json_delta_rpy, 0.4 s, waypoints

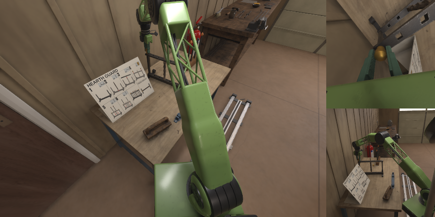R 1010 259 981, 0 0 -100, -86 -51 0, 28. Base. Camera 16 190 1488, 62 -4 -78, -6 -100 0

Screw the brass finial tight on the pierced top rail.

{"arm": {"position": {"x": -1.3, "y": 0.3, "z": 0.7}, "rotation": {"roll": 0.0, "pitch": 0.0, "yaw": -37.3}, "grip": 0.00}, "base": {"forward": -0.1, "left": 0.1, "turn_left": 0.0}}
